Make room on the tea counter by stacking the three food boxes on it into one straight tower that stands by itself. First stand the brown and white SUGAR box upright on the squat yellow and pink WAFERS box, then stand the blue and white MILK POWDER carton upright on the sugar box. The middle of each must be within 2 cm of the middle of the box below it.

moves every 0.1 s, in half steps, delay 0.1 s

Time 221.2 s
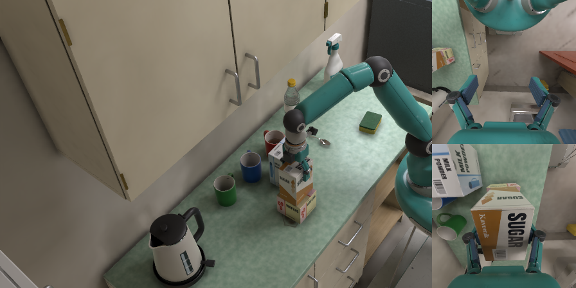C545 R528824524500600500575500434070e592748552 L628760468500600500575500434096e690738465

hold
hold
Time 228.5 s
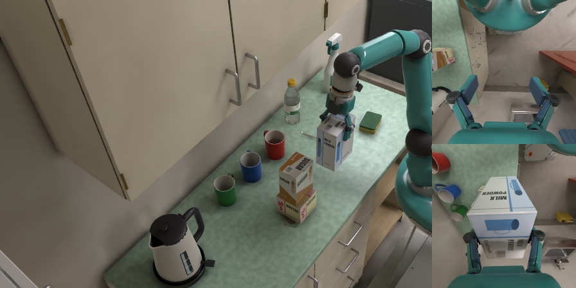C545 R556780525489599488575500434068e622740568 L628760468500600500575500434096e690738465

R400486499
R414494504
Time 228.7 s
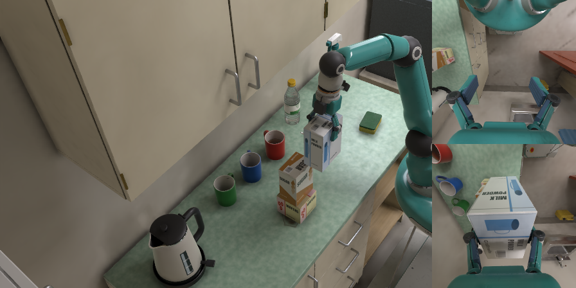C545 R545777523489599487575500434068e613740561 L628760468500600500575500434096e690738465

R430496506
R452496506
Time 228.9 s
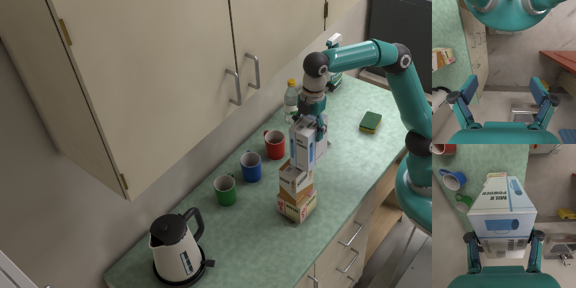C545 R535777523489599487575500434068e605742556 L628760468500600500575500434096e690738465

R471498504
R487496502
